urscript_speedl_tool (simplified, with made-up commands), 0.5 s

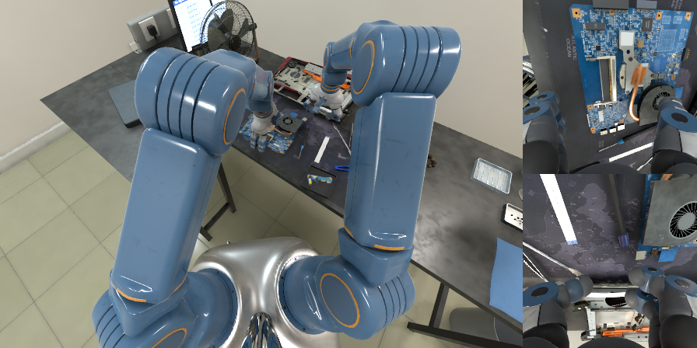R 219 520 560, 6 99 13, -79 -3 61, 38, tips 0 -31 108, 15 30 110, -15 29 109. L 20 535 487, 13 97 22, 49 -26 83, 115, tips 0 71 116, 15 -70 118, -15 -70 117. Camera 1342, 0 87 50, 100 0 0

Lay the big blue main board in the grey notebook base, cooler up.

right: speedl(in_tool([0.001, 0.033, 0.005, 0.00, 0.00, 0.02]), a=5)
right: rq_move(162)
right: set_thumb([0.000, -0.004, 0.000])
right: set_index([0.000, 0.004, 0.000])
right: set_middle([0.000, 0.005, -0.001])
left: speedl(in_tool([0.012, -0.003, -0.011, -0.16, 0.00, 0.00]), a=5)
left: rq_move(54)
left: set_thumb([0.000, -0.031, 0.000])
left: set_index([0.000, 0.030, 0.001])
left: set_middle([0.000, 0.033, 0.000])
